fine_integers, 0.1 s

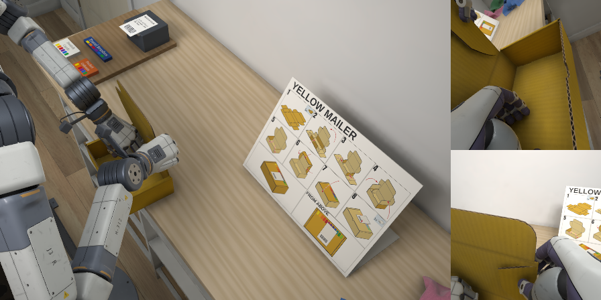R 375 -107 1029, 19 58 -79, 98 -7 19, 0, tips 14 43 121, 19 58 124, 4 58 125, -12 56 120, -27 57 109. L 335 39 878, 0 0 -100, -41 91 0, 52, tips 15 -14 124, 21 -81 125, 4 -81 125, -13 -82 122, -27 -84 109. Base. Camera 72 -798 1907, 38 51 -77, 80 -60 0
37481,-10749,102924,-19379,-19166,-8263,0,1397,4337,12136,1892,5808,12448,411,5777,12458,-1231,5617,11953,-2708,5692,10914,33527,3897,87778,6648,-30699,61,5210,1526,-1384,12402,2080,-8086,12499,407,-8102,12548,-1289,-8227,12168,-2745,-8358,10925,0,0,0

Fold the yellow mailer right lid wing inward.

37554,-10806,102822,-19387,-19162,-8256,0,1497,4237,12136,2092,5908,12448,411,5877,12457,-1231,5717,11953,-2708,5792,10914,33542,3872,87738,6643,-30694,44,5487,1526,-1184,12502,2080,-8286,12599,407,-8302,12548,-1289,-8327,12168,-2745,-8458,10925,0,9,-3
